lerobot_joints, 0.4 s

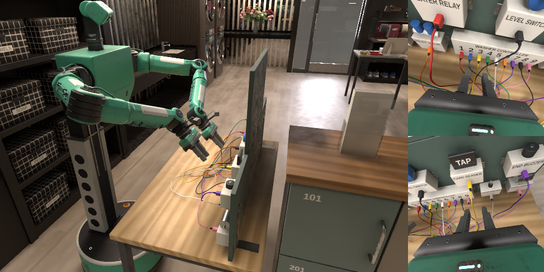R joints 97 42 -118 111 -139 58 -89, 661 -198 1057, 65 1 -76, 0 -100 -1, 28. L joints 82 25 -112 99 30 -65 98, 670 78 972, 68 0 -73, -1 -100 0, 28. Torso joints 780. Base. Camera 955 -1148 1649, -27 85 -45, 96 29 -1
{"right_j1.pos": 96.7, "right_j2.pos": 42.4, "right_j3.pos": -117.9, "right_j4.pos": 111.0, "right_j5.pos": -139.5, "right_j6.pos": 57.8, "right_j7.pos": -89.5, "right_grip.pos": 25, "left_j1.pos": 81.8, "left_j2.pos": 25.3, "left_j3.pos": -112.2, "left_j4.pos": 99.3, "left_j5.pos": 30.0, "left_j6.pos": -64.8, "left_j7.pos": 98.4, "left_grip.pos": 25, "t1.pos": 780.1, "forward.pos": 0.0, "left.pos": 0.0, "turn_left.pos": 0.0}

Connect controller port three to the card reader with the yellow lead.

{"right_j1.pos": 98.3, "right_j2.pos": 48.4, "right_j3.pos": -119.0, "right_j4.pos": 122.4, "right_j5.pos": -142.4, "right_j6.pos": 62.8, "right_j7.pos": -86.4, "right_grip.pos": 25, "left_j1.pos": 86.1, "left_j2.pos": 30.6, "left_j3.pos": -111.7, "left_j4.pos": 113.7, "left_j5.pos": 31.5, "left_j6.pos": -72.8, "left_j7.pos": 100.8, "left_grip.pos": 25, "t1.pos": 779.8, "forward.pos": -0.1, "left.pos": 0.0, "turn_left.pos": 0.0}
